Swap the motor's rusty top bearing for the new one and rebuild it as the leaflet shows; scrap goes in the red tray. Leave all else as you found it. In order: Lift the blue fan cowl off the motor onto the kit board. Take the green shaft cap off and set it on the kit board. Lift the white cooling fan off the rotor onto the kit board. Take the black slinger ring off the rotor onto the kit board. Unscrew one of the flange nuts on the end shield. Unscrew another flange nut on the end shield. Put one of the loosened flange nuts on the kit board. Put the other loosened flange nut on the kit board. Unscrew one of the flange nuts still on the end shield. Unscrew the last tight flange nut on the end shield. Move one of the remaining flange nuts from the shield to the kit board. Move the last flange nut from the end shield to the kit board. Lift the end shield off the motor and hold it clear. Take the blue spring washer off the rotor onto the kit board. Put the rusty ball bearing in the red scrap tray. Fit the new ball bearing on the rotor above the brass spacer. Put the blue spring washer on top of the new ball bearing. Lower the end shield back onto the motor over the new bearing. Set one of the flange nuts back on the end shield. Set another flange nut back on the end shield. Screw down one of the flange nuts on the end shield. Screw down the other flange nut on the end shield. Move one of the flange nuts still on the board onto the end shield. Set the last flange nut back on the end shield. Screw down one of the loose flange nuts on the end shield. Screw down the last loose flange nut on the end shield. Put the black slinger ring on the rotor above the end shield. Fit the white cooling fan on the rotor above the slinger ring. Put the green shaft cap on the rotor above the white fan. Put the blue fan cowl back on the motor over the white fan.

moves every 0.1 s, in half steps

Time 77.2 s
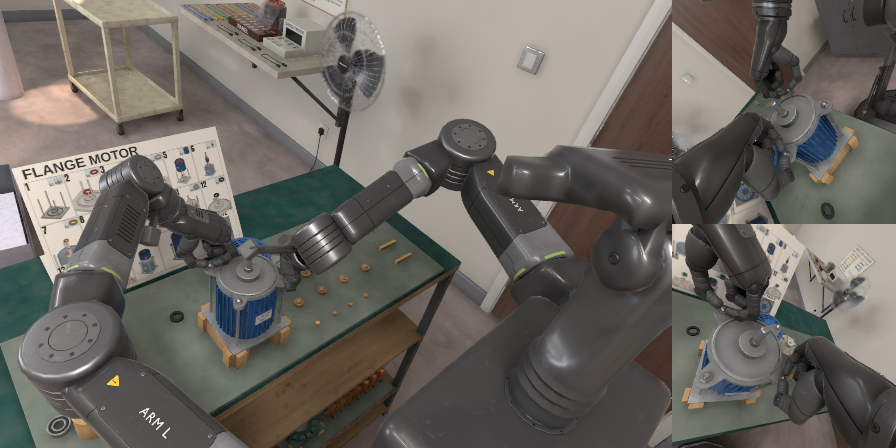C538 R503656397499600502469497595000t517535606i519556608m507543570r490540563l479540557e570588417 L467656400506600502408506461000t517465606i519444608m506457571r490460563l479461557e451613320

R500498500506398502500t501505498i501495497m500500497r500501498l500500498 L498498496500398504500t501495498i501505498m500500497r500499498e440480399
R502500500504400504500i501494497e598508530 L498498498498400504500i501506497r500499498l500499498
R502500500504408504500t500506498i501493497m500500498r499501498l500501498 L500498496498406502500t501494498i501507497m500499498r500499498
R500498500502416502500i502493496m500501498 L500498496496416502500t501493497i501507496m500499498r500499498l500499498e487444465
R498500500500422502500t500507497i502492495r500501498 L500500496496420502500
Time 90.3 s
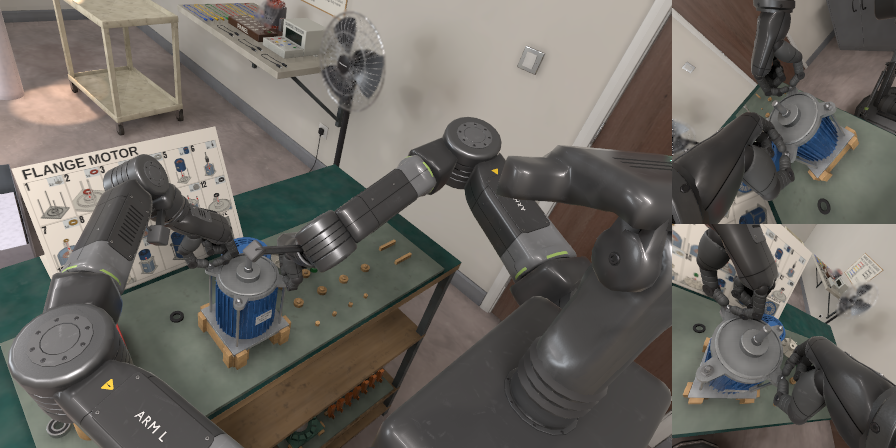C538 R503656397500600502462498592000t518535606i519556608m506544568r490541561l478541555e572587418 L467656400502600501411502454000t517465606i519444608m507456567r490459560l479460554e450612318

R500500500502394502500 L498500498500394502500t501491496i502509495m500500498r500499498l500499498e447474406
R500500500502402502500t501508497i502492496m500501498r500500498l501500499 L498500496500402502500
R498500498500412502500i501491495r500500498l501500498 L500500496500412500500t501490495i502510494m500499498r500499498
R498500498500420502500t500509496i500490494m500501498 L500500496500418500500
R498500498500424502500 L500500494500422500500t501489494i501511493m500499498r499499498l500499498
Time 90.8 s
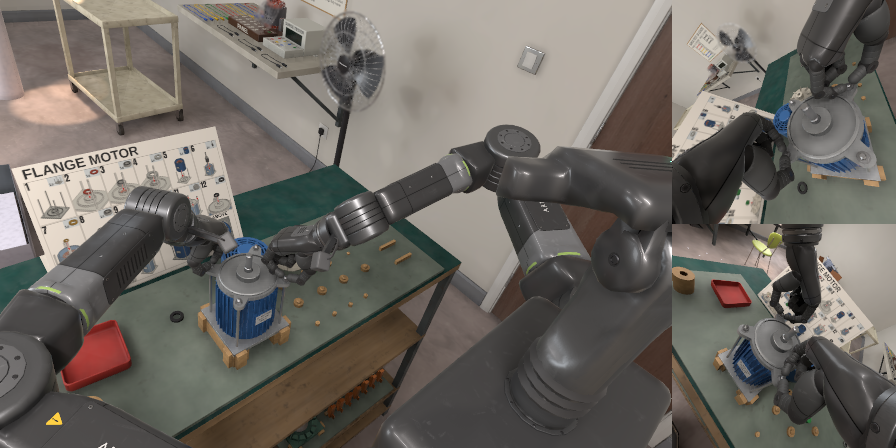C538 R502655397497600501407497536000t517535606i518556608m506545565r490542558l479541553e594590424 L466656400500600501472501404000t517465606i519444608m507455564r490458557l479459553e442604301

R500500498500424500500t501510495i501489493m500500498r500501498l500501499 L500500494498424500500e504448496
R500500498498426500500 L502500494498426500500e507472511
R500500498498428500500 L502500496498428502500
R498500496500430500500 L502498496498428502500
R498500496500430500500t503510495m500500499l500500499e495560510 L500498496498428500500t505490495r500499499
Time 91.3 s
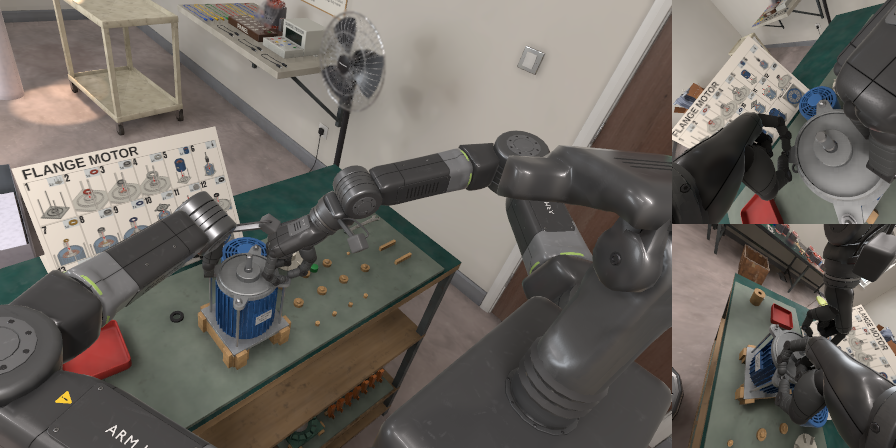C538 R502655397498600500404498472000t516536606i526553607m506545564r490543557l478542552e600593425 L467656399501600499536499407000t515463605i526447607m507455563r490458556l478458551e443596303

R498500496500426500500e483592511 L500498498498426500500e510494523
R498500496500414498500t504511494e461612505 L498500496498414500500t506490495i495510493e531484559
R500500496500400498500e434598495 L498500496498400500500
R500502496500388498500 L496500494498388502500t502491496i496509495
R500502494502382498500t505510495i495490493 L493498489498380502500
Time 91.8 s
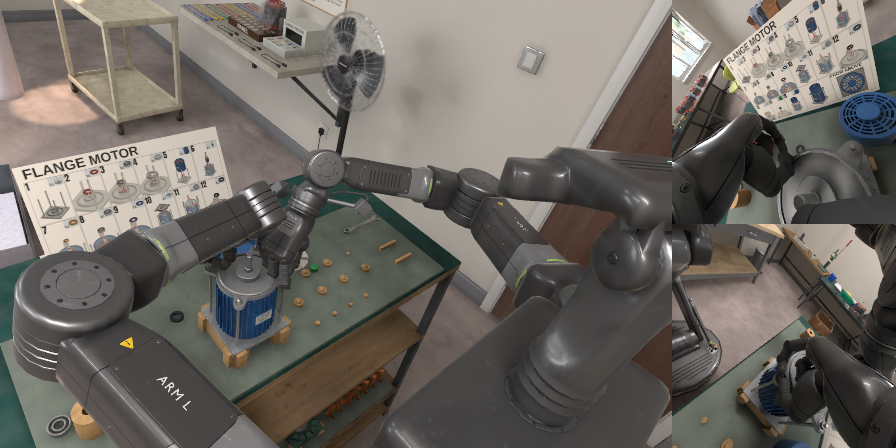C538 R502655397499600498457498410000t517537605i526554608m506545563r490543556l478542551e588614425 L467656400502600500593498464000t520459604i520447607m507455563r490457556l478458551e452594319

R501500492504412500500 L497498484498412500500t499493496i501510494e545502560
R498500494502456500500 L499498484498456500500t499493497e522500526
hold
Ri502489494
Li502510494
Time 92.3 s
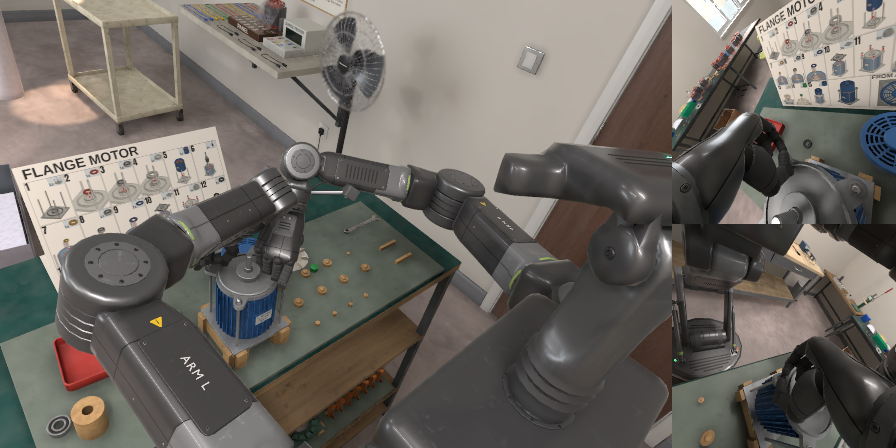C538 R501655396499600498486498401000t520536606i519556608m506545563r490543556l478542551e578615423 L467656400502600500600498494000t519459604i519448607m507455563r490457556l478458551e458594327

R500496494500500500500 L500496494500500500500t500492496
hold
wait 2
Li502510494
R500498496500500500500 L500498496500500500500
hold
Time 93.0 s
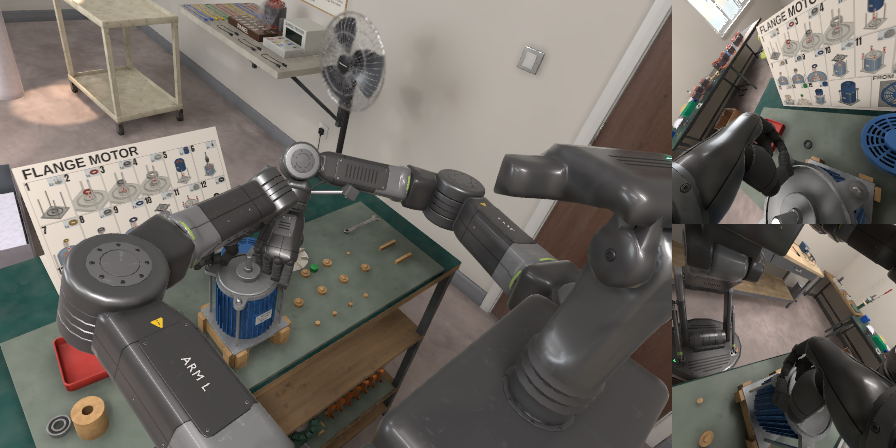C538 R501655396499600498486498401000t520535607i520555608m506545563r490543556l478542551e578615422 L467655401501600500600499494000t519459605i519449607m507455563r490457556l478458551e459594327

Ri501489493
L500498496i502509494
R500498498 L500498498500500500500
Lt500492495i502508494
Lt500493495
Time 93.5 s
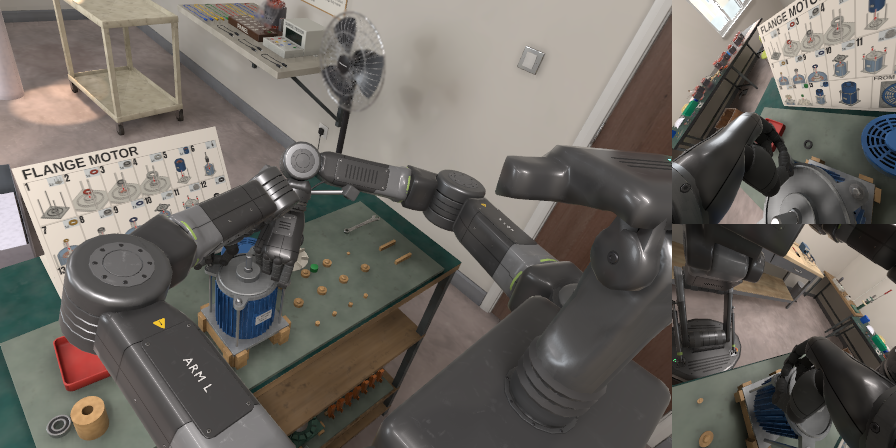C538 R501655396499600498486498401000t520535607i519555609m506545563r490543556l478542551e578615422 L467655401501600501600499495000t519459605i519449607m507455563r490457556l478458551e459594327

hold
R500498498500502500500t500508496i501492495 L500498496500502500500t500494495i502507494
R500500498502508500500t500503498i500497498 L501500490500510500500t499498497i501502497m500500502r500501502l500501501
R502502498502524498500t500499500i500501500 L501502484498524500500t499506500i500493500m500501503r500502506l501501503
R502502500502562498500t500498500 L499500484498560500500t498512503i499487502m500501509r500502509l501502507
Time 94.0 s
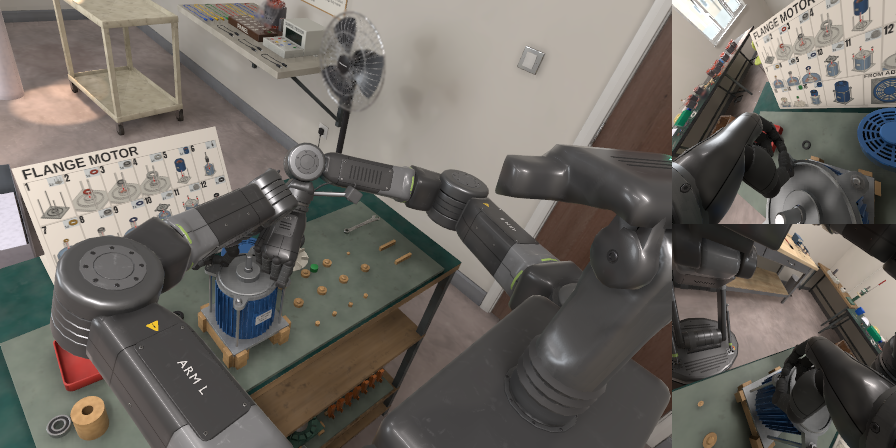C538 R502655396499600499474499403000t520535606i519556608m506545563r490543556l478542551e579615423 L467656400501600500598499482000t519461603i520447606m507456565r490459559l478459553e457594326

R502502502500596498500t500497500i500502500e585494521 L497500486498596500500t498512504i498486503m499500507l500502505e445496429
R502500502500608500500t500496500i500502500 L497498490500608500500t499507502i498489503m499500506l500501502e444502419
R502498502498604502500i500503500e577468512 L500496496502604500500t499502500i499497500m500500504r500500502l500500502e454506426
R502498502498596504500t500499500i500503500 L500498502502596500500t500499500i500501500
R502498502500588502500t499500500i499503499m500499505r500499504l500499501 L500498502502590500500i500503499e472506446
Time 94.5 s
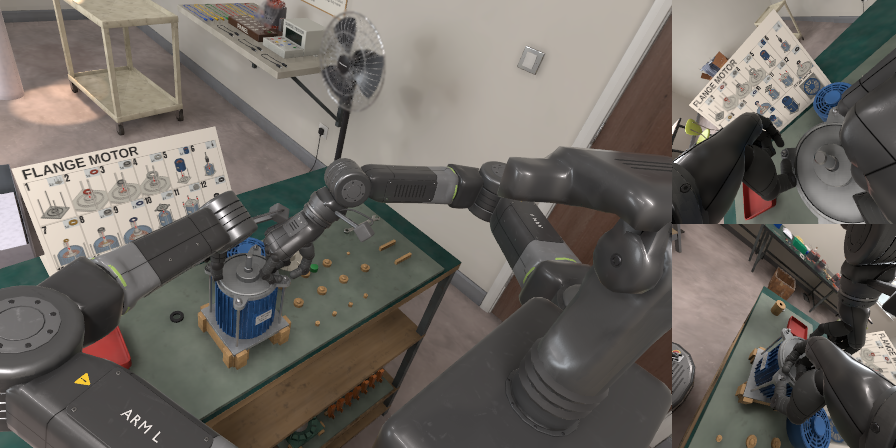C538 R502656397499600499409498459006t520531607i519561608m506545563r490543556l478541551e598610427 L467656399500600498549498413010t517470606i518435608m506456574r490460566l478460558e446595308

R502498498500582502500m500500506l500498505e518458499 L500498502502584498500l500500501
R502496498500580502500t498501500m500500506r500499503l500499504 L500496500504582498500t500499500
R504496498500578502500m500500505r500500502 L500494500504580498500t500499500
R504500498500580500500m500499505r500500502l501500502 L502498500504580500500l501500501
R502498498500582500500m500500502e456488497 L502496502504580498500t500499500
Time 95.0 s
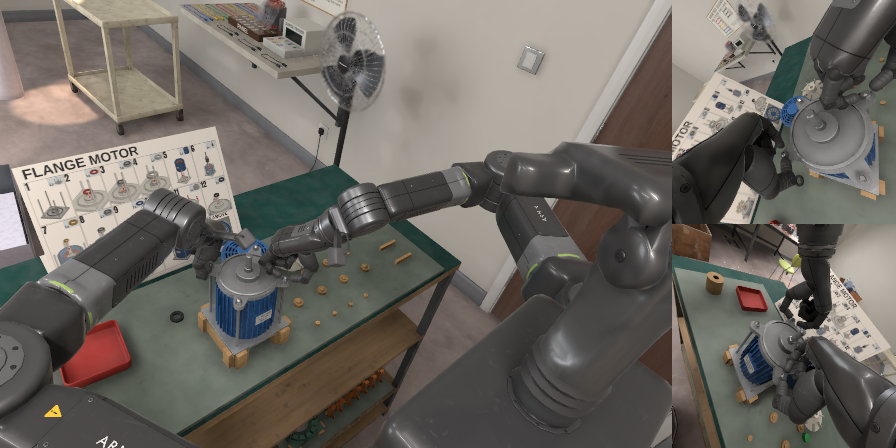C538 R503656398498600500402498522006t518532607i518562608m506544571r490542561l478540555e599604427 L467656400499600499486499401007t517469607i518437608m507456574r490460566l478461559e442599301

R502498498500582500500m500500502r500500502l500500502 L502498502502580498500e503564518
R502498498500584498500r500500502l500500502 L502498500502582498500
R502498498500590498500m500500502e415492485 L504500498502590500500
R502494498500600498500r500500502l500500502 L504494500502600500500
R504498496498606498500 L506498498502608498500
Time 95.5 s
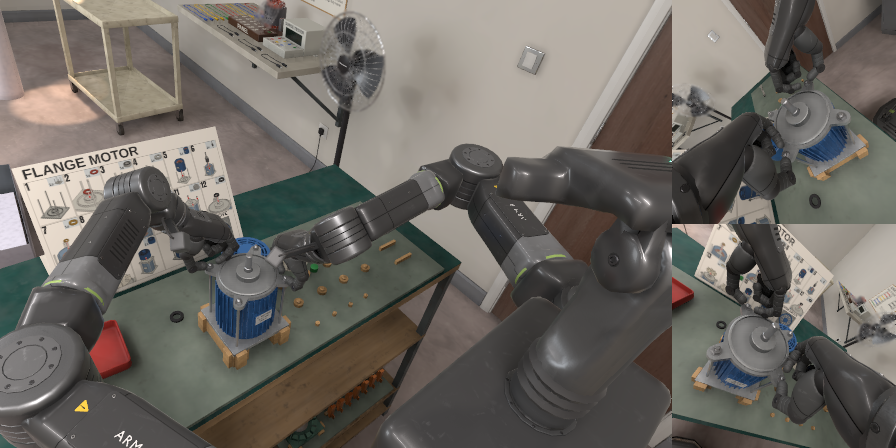C538 R503655398499600501454499589005t518532607i518562608m506544574r490542564l478540558e581602423 L467656400501600501416501447007t517468607i518437608m507456574r490460566l479461560e446611311

R504498494496608498500e401450456 L506498498500610498500
R504498494498600498500r500499501l501499501e414408447 L506498498500600500500
R504494498500566498500e443426457 L506498496500566502500
R504496496500528498500
Rr500499501 L500498496
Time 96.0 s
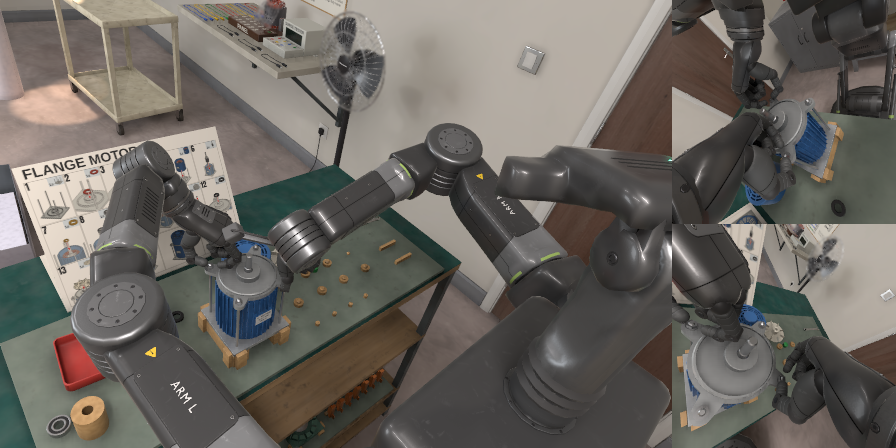C538 R503656397499600500510500599005t518532607i518562608m506544574r490541566l479539560e564590415 L468656400503600500400503501007t517468607i518437608m507456574r490460566l479461560e459611330

hold
hold
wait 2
L500500498i500501500
R500498496
hold
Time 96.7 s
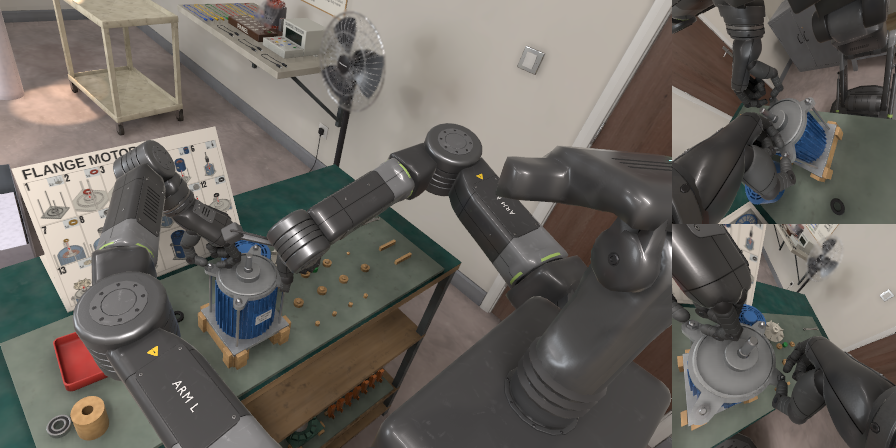C538 R503655397500600500510500599005t518532607i518562608m506544574r490540566l479539560e564590414 L468656400502600500400502501006t517468606i518438608m507456574r490460566l479461560e460611330

hold
Li500501501
hold
Rt500505500i500495500 Lt500496500i500504501
L500500498
Ri500495500 Lt500497500i500504500
Rt500497500i501495500 Lt500502500i500505500
Ri501495500
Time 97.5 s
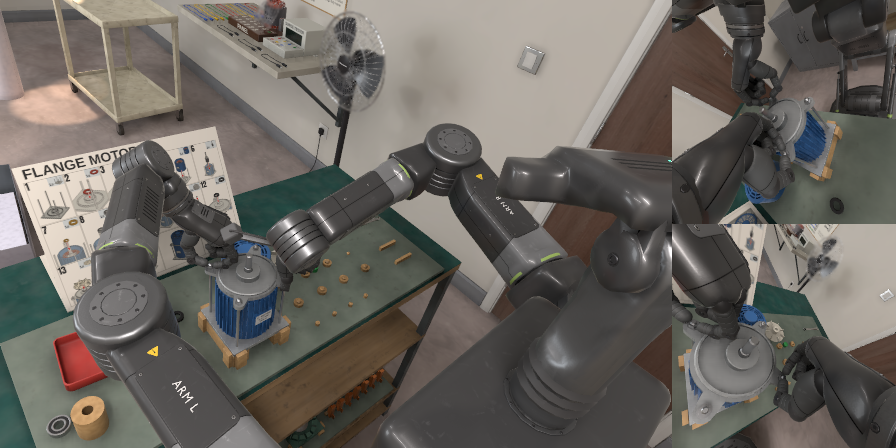C538 R503655397500600500510500599000t517536607i518557608m506544574r490540566l479539560e564590414 L467656400502600500400502501002t517466606i518442609m507456574r490460566l479461560e460611330

R502500500t500501498i500497498m500500499r500500499l500500499 Lt500500499i500501499
Ri500498498m500500498r500500498l500501498 Lt501494497i501504497m500500498r500500498l500500498
Rt500505498i500497498m500500497r500500497l500500498 Lt502489495i502507495m500500497r500500497
Rm500500497l500500498 Lt501489495i502509494l501500497
Rr500501498l500500498 Lt501489495i502511494m500500497r500500497
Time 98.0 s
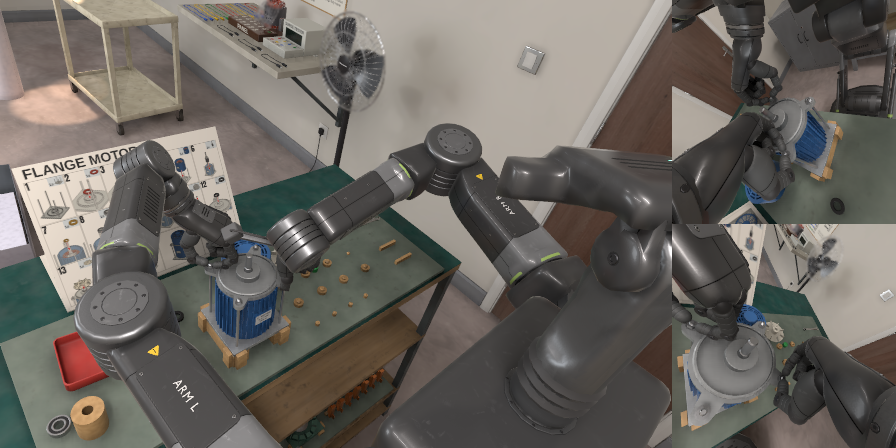C538 R503655397500600500510500599000t517535606i519556607m506544571r490540564l479539558e564590414 L468656400502600500400502501001t518466606i519443608m507456572r490460563l479460557e460611330

R500498498500478500500e514484503 L500498498500480500500m500500497r500500497l501500498
R500500500500442500500m500500499r500501498 L498498498500442502500t501492497i501508496m500500497l500500498
R500500500502412500500e566484527 L498498498500412502500t501493497i501507496m500500497r500500497l500500498e427508408
R500500500502398500500 L496498498500398500500t501492496i501508495m500500497l500500498
R500500500502392500500e596502534 L496498498500394500500t502491495i502509494m500500497r500499497l500499498e443478403
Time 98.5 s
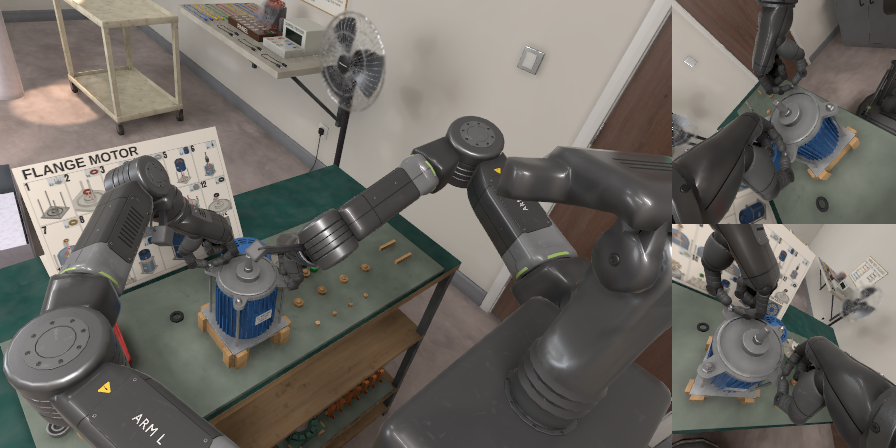C538 R503655397500600501458499591000t517535606i519556608m506544570r491541561l479539556e576587419 L467656400501600500413500450001t517465606i518443608m507456567r490460560l479460554e448612315

R500500500500400500500 L498498498502400500500t502490495i502511494m500500497l500499498
R500500500500410502500 L498498496502408500500t501489495m500500497r500499498l500499498
R500500498500414502500e571514516 L500498496500414500500r500499498e485450461
R500500498500418502500 L500498496500418500500i502511493m500499498l500499499
R500500498500422500500 L500498496500422500500r500499499l500499499
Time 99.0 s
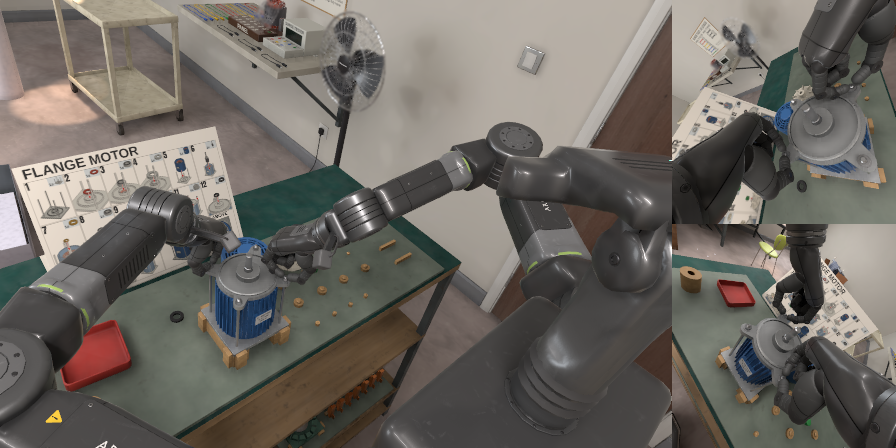C538 R502655397499600501405499532000t517535606i519556608m506544570r491541561l479539556e595589424 L466656400500600500476500403001t517465606i518443609m507456563r490458556l478459552e442601301

R500502498498424500500 L500498496500424500500e504482504
R500500498498426500500 L500498496498424500500
R500500498500428500500 L500498496498426500500
R500500496500428500500e495556510 L500498496498428502500
R500500496498428500500e485586511 L500498496500426502500e512488525
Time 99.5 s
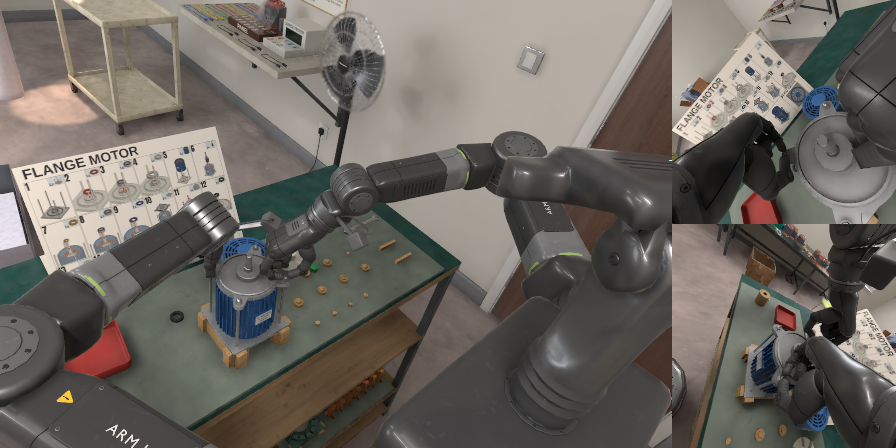C538 R502655397499600500406500467000t517535606i519556608m506544570r491541561l479539556e599595426 L466656399500600499541499409001t517465606i518443609m507455563r490458556l478458551e444596305

R500500496498416500500e463608505 L502498496500416500500
R500502496500402498500e440606495 L502498496500402500500
R500502494500390498500 L502498496500390500500
R502502494500382498500t501504498i501495497m500500499l500501499 L504498496500382500500e561502587
R502500494500406500500 L504498496500408500500
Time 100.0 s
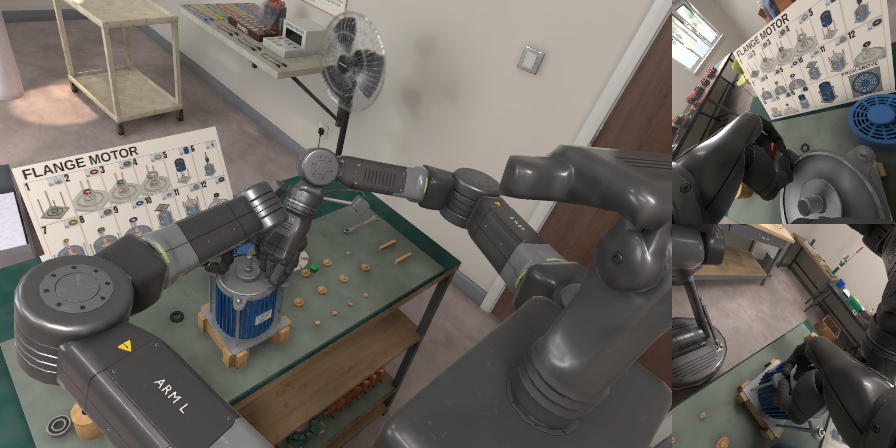C538 R501655396500600500465500407000t517535606i519556607m506544569r491541561l478540556e583614424 L466656398501600500596500473000t516465606i519445607m507455563r490458556l478458551e454595322

R502500496498452500500t501506498i501493497m500500498r499501498l500501498 L504498498498454502500t504489494i502509495r499499500
hold
Rt501507497m500500498
Rt501508496i501492496m500500498r500500499l501500499
Rt501506497i501494497l500500499 L502500502500502498500t502492496i500507496
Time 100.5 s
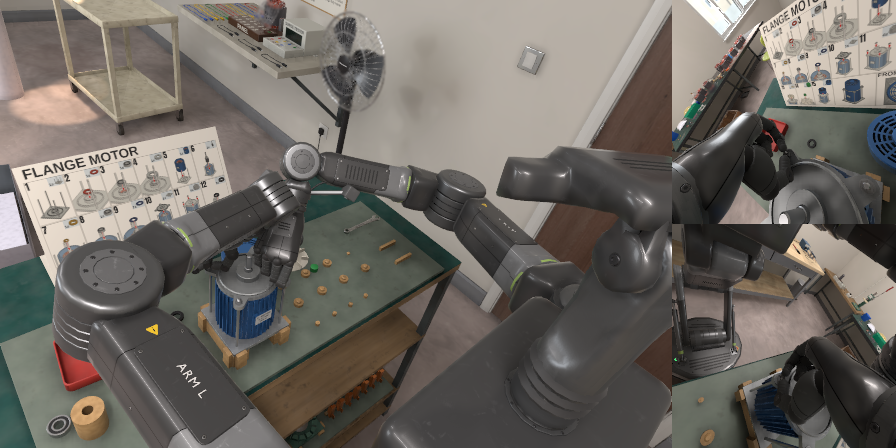C538 R501655396499600499485499401000t517535606i519555608m506544567r490542559l478541554e578615422 L466655398499600500600501494000t516465606i520445608m507455563r490457556l478458551e458595326

R502502498500508498500t500502499i500498499m500500501l500501500 L502500502500510498500t501498499i500502499
R502502500500526498500t500499500i500501500r500500501l500500501 L502500502500526498500t500501500i500499500
R502502502502564498500t500498500i500502500e557494517 L500500502500564498500t500502500i500498500
R504502502502598498500t500497501i499503500 L500500504500598498500t500503500i500498500
R504498502500608500500t500497500i499503500 L500498500500606500500i500497500e448498422
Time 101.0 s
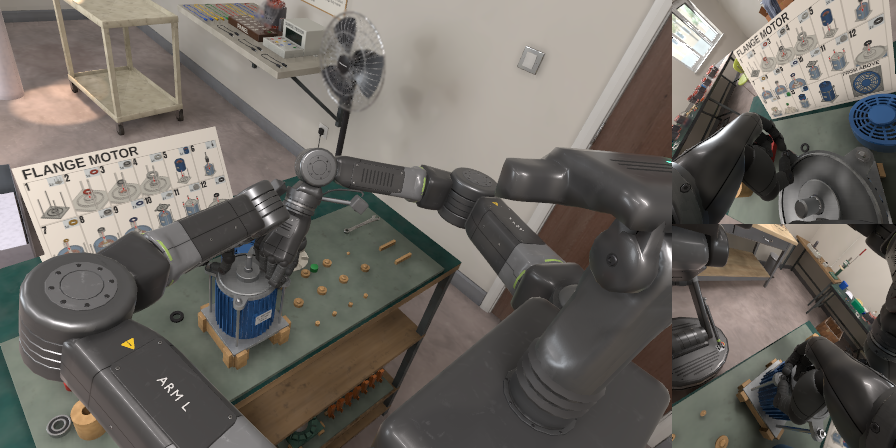C538 R502656397501600501448501414003t517533606i519557607m506544568r490541560l478541554e587614425 L466656399500600499589499455003t516467606i519443608m507455563r490457556l478458551e451595318

R502496500498606502500e577464512 L500498500500604500500t501503501
R502496500498596502500t500500499i499502500 L500496500502596500500t501501500i500496500m500501502r500501502l500501501
R502498500500590502500t500501500i499503500m500500501 L500500500502592498500t501499500i499497500m500501506r500502503l500502504e470508442
R502496498500586502500i500502500m500500502r500500502l500500502e518476499 L500496500502588498500m500502507r500502506l501503504
R502496498500584500500m500500502r500498503e502500500 L500496502502584498500m500501507r500501505l501501505
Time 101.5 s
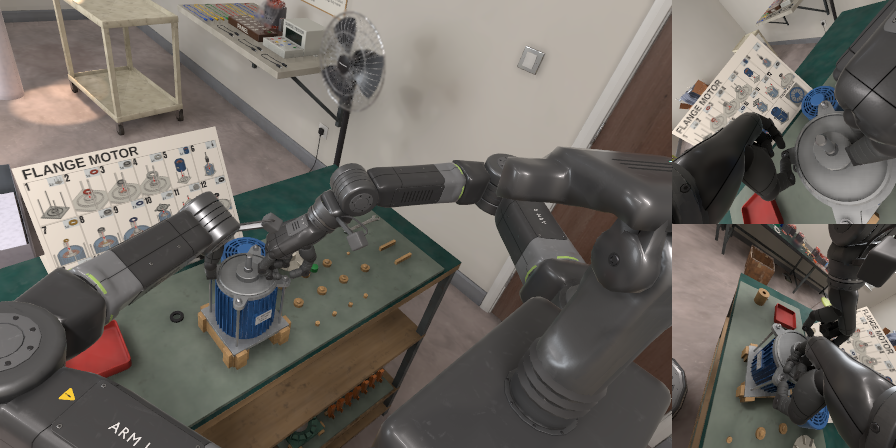C538 R502655397500600500402500482005t517532606i518562608m506544568r490541560l478541555e600605427 L466655399499600499526499403006t517468607i519438608m507456568r490459560l478460554e443596303

R504500498500582500500m500500505r500498503 L502500500500582498500i499500500m500500506
R502496500500582500500t501500500r500499503l500500502 L500496502502582498500r500500502l501500503
R502498498500584500500m500500502 L502496502502582498500r500500502l500500502
R502498498502584500500m500500501 L502498500502582500500r500500502l500500502e506560525
R502498498502586500500m500500501r500500501 L504498500502586500500r500500502
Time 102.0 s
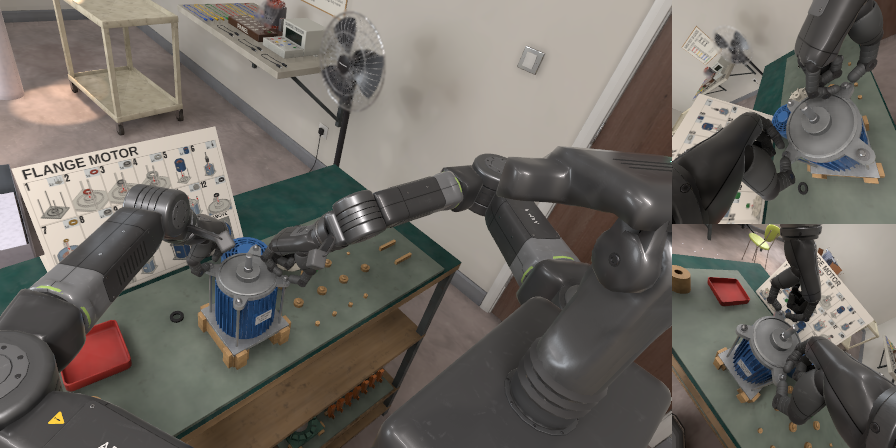C538 R503656397500600500415500552005t518532606i518562608m506544573r490540565l478541558e592606426 L467655400500600500456499410005t517467606i518438608m507456573r490459564l478461558e442606303

R502498498500594498500r500500501l501499501 L502500498500594500500
R504498496500602498500e402494474 L504498500500602500500
R504498494500608498500e396460466 L506498500500608500500
R504498494500606498500l500499501e401422452 L506498498500608500500m499500501
R504496496500590498500e425418454 L506498496500590500500
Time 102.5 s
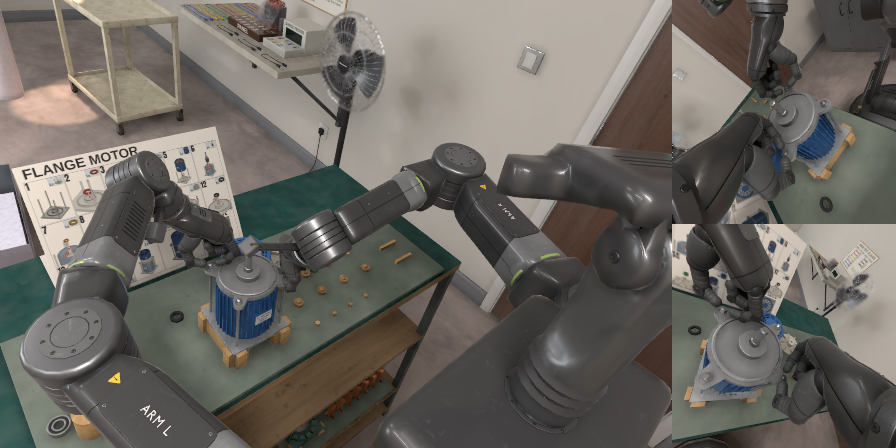C538 R503656397499600499486501599005t518532606i518562608m506544574r490540566l479539559e570598419 L467656400501600500402501478005t517467606i518439607m507456574r490459565l478461559e454612323

R504494498502554498500 L506496496500552500500
L502496496500518502500i500499501
hold
Rl501500500
Rt500501500i500499500 Lt501499500i500502500
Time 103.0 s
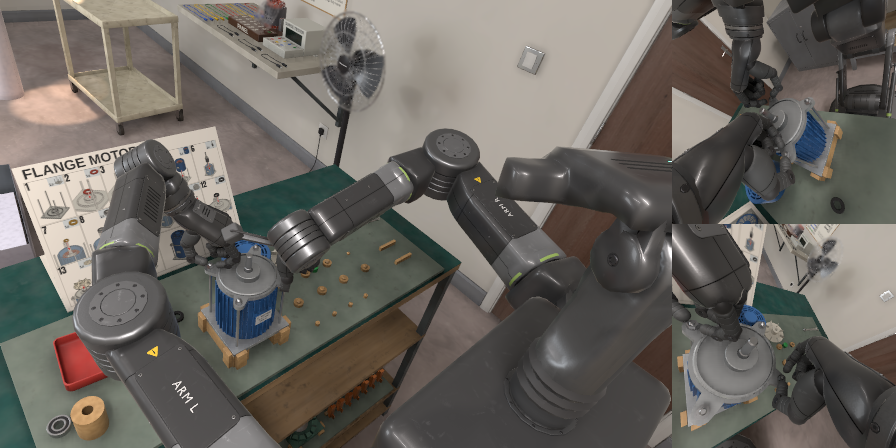C538 R503655397500600500510500600005t518532606i518562608m506544574r490540566l478539559e564593415 L468655400501600500400501502005t517467606i518438608m506456574r490459565l478461559e460611330

Rt500505500i500495500 Lt500495500i500505500
hold
Rt500502500i501495500 L502498498500500502500i501505500
Rt500498500i501495500 Lt501503500i501505500
Ri500499500 Lt500502499i500502499
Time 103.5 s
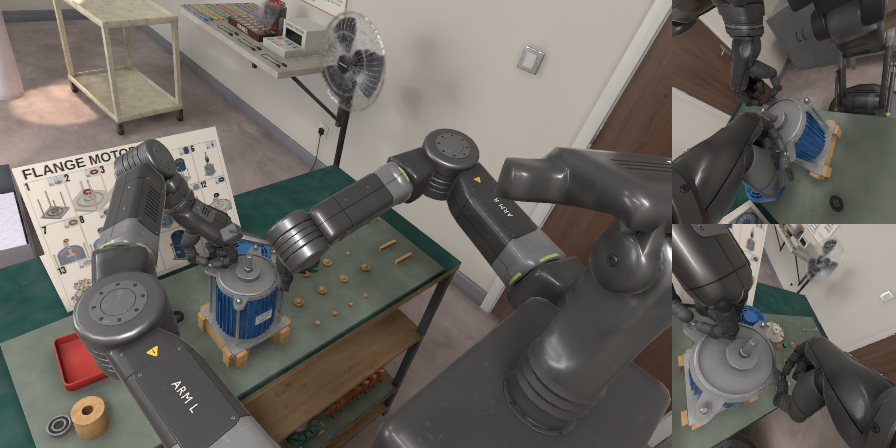C538 R503655397500600500510500600001t518535606i519556608m506544574r490540566l479539559e564593415 L467655400500600500400500501000t517465607i519443609m506457574r490459565l478461559e460611330

R502498500498498500500t500502498i500497498m500500499r500500499l500500499e504490500 L502500498500496500500t501498497i500503497m500500498r500500499l501500499
R500500498498466500500t500504498m500500498r500501498l500501498e524464504 L498500498500466500500t500497498m500500497r500500498l501500498
R500498500500426500500t500505498i500497498m500500497 L498498498500424502500t501496499i501503499r500500497
R500498500500400500500m500500497r500501498l500501498 L496498496500398502500m500500497l500500498e424504398
R500498500500392500500r500500498 L496498498502392500500i501505498r500500498l500500498
